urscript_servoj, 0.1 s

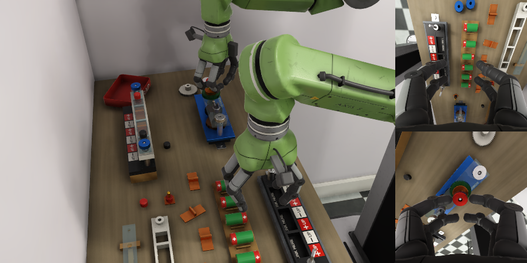R joints 6 -37 73 61 139 120 -91, 412 -229 107, 0 0 -100, -72 -70 0, 27, tips 18 -22 130, 18 21 131, -18 12 127, -18 -12 127. L joints -5 -28 61 77 125 141 -49, 420 166 151, -1 0 -100, 100 1 -1, 56, tips 18 36 147, 18 -36 147, -18 -36 147, -18 36 147. Torso joints 821. Base. Camera 587 585 683, -11 -74 -66, -98 17 -3
servoj([0.0969, -0.6506, 1.2738, 1.0680, 2.4312, 2.0896, -1.5805]) # right
rq_move(200) # right
set_thumb([0.018, -0.022, 0.130]) # right
set_index([0.018, 0.021, 0.131]) # right
set_middle([-0.018, 0.012, 0.127]) # right
set_ring([-0.018, -0.012, 0.127]) # right
servoj([-0.0921, -0.4879, 1.0571, 1.3361, 2.1896, 2.4605, -0.8556]) # left
rq_move(143) # left
set_thumb([0.018, 0.036, 0.147]) # left
set_index([0.018, -0.036, 0.147]) # left
set_middle([-0.018, -0.036, 0.147]) # left
set_ring([-0.018, 0.036, 0.147]) # left
set_torso([0.821])
set_base([0.000, 0.000, 0.0000])

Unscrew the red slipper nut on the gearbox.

servoj([0.0833, -0.5802, 1.1852, 1.1149, 2.4067, 2.1338, -1.0515]) # right
rq_move(194) # right
set_thumb([0.018, -0.023, 0.130]) # right
set_index([0.018, 0.023, 0.131]) # right
set_middle([-0.018, 0.021, 0.129]) # right
set_ring([-0.018, -0.021, 0.129]) # right
servoj([-0.0921, -0.4893, 1.0577, 1.3375, 2.1895, 2.4606, -0.8557]) # left
rq_move(141) # left
